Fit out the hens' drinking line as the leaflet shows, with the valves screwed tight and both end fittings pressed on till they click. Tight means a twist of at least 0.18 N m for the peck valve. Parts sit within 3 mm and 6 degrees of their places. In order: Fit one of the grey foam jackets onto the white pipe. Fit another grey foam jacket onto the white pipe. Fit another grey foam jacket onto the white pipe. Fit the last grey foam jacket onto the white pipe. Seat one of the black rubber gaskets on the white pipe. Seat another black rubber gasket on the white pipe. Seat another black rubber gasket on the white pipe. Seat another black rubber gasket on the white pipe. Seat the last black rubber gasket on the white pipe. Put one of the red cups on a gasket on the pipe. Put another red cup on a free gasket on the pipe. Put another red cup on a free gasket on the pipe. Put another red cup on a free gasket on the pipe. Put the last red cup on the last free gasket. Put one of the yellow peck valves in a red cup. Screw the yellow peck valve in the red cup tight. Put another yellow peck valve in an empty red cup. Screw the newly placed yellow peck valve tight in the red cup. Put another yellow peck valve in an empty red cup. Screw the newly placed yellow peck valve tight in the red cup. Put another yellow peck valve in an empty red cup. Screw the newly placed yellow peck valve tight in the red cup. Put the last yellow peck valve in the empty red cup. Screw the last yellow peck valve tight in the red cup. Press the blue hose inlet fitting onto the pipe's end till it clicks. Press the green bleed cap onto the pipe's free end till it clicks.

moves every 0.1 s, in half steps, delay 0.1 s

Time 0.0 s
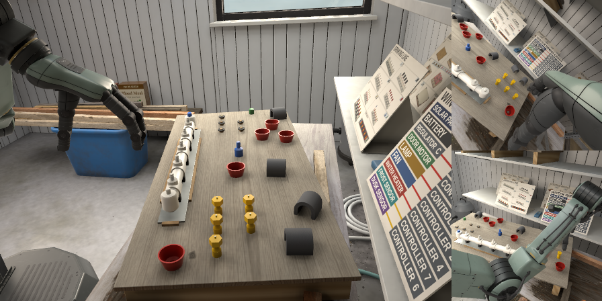C526 R443561398500600500599500510115t519487648i527625649m505626650r484626645e365559434

hold
B503500501
B511500503
B521500507
B532500510
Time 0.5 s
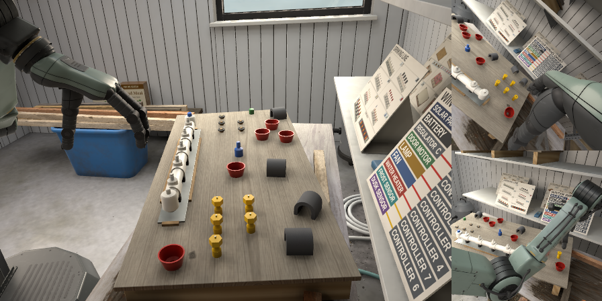C526 R446560399500600500599500511115t519487648i527625649m505626650r484626645e367559434

B541500513
B548501515
B553501518
B556501517
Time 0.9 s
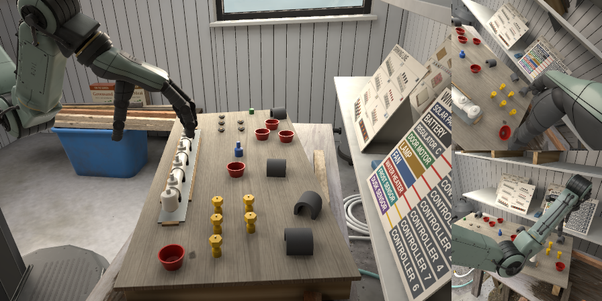C526 R469561408500600500599500515115t519487648i527625649m505626650r484626645e386559440

B557501517
B556501517
B553501516
B548501515
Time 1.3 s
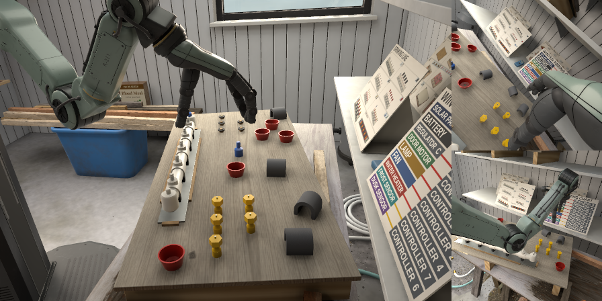C526 R498561421500600500598501520115t519487648i527625649m505626650r484626645e413559448

B541501512
B532500509
B523500506
B512500504
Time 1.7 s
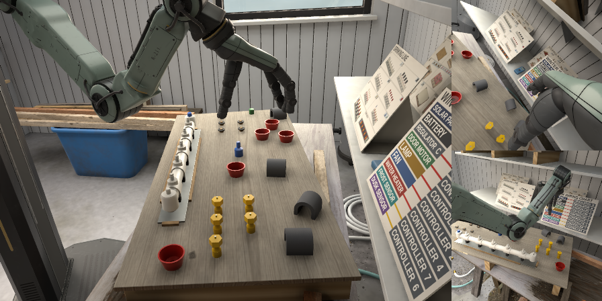C526 R517561431499600500597501523115t519487648i527625649m505626650r484626645e433559455

hold
hold
hold
Rr500498500
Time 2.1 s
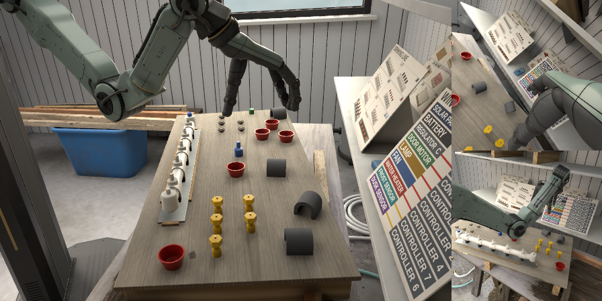C526 R518560432500600500597500524115t519487648i527625649m505626650r484626645e436559457

Ri502500500m501500500r500477500
Ri503500500m502500500r501439484
Rm503500500r502429448
Rr502455439
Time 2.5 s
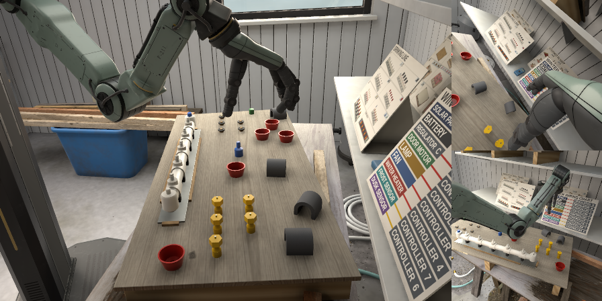C526 R518561432500600500597500524115t519487648i530625649m507626650r484576636e436559457

Rr502487457
Rr501499488
Rr500500495
R502500498500502500500t500502501i500496501m500498500
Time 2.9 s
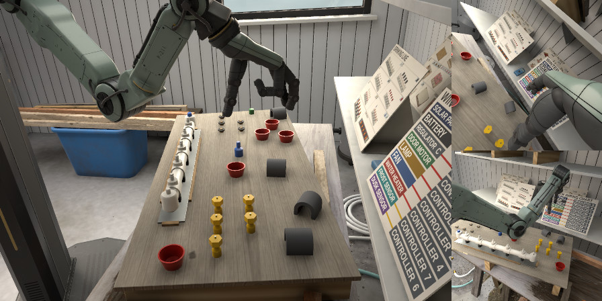C526 R518561432500600500597500524115t519487647i530625649m508626650r487548583e436559457

R509508486500510500500t500505501i500492501m500495500
R517518474500520500500t500508501i500490500m500492500
R517518474500530500500t500510501i501490500m500490500
R514514478500534500500t500509501i501491500m500490500
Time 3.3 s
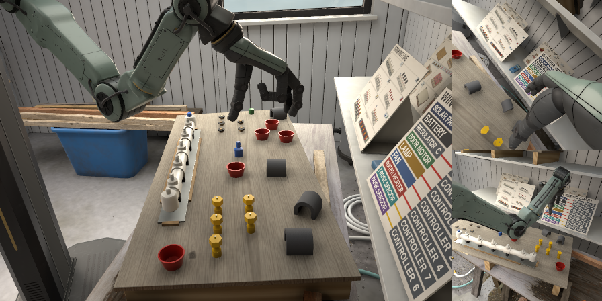C526 R521563428499600500599501513105t519493648i530614650m508619650r486548580e436559457

R511512483498536500500t500506500i500495500m500490500
R509510484498538500500t500504498i500496500m500495500
R511508483498538498500t500503498i500496500m500495500
R511510483498536498500i500496500m500495500
